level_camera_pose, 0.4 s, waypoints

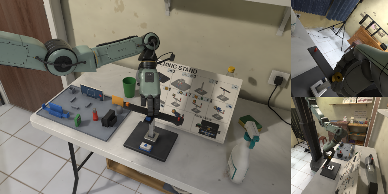R 39 660 767, 0 100 0, 1 0 -100, 22, tips 20 34 149, 31 76 150, 8 75 150, -13 52 67. Camera 862, 1 62 79, 100 -2 0
R510665442500600500501500400022t500500500i500500500m500500500r500500500

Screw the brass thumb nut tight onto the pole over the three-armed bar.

R510665442500600500523500403027t500497500i500503500m500503500
